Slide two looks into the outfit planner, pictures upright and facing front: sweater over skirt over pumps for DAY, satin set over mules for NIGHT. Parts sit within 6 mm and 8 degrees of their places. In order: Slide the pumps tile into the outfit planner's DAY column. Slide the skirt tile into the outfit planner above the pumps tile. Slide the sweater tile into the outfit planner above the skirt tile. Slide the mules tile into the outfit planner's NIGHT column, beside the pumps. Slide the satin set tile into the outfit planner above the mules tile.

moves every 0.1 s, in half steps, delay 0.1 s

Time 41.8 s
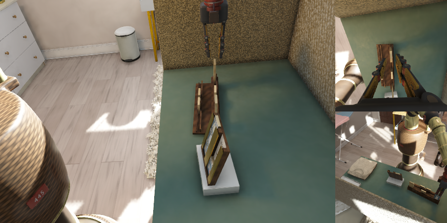C540 R530616466501600499599499487030e448507409

hold
R496500496
hold
hold
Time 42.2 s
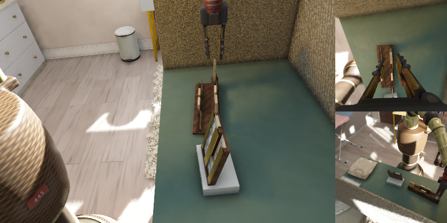C540 R530617466502600499599498487030e448508410

R496506499501500501500
R496516499501500504500
R497524497
R499524499
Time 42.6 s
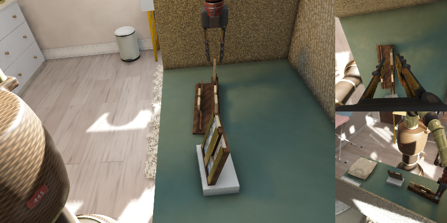C540 R530620466499600500599501487030e449511410

R496524499
R496518499500502500470
R494510497
R496504499
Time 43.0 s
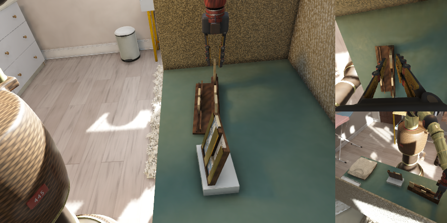C540 R530626466499600499599501486030e450516410

hold
hold
hold
hold
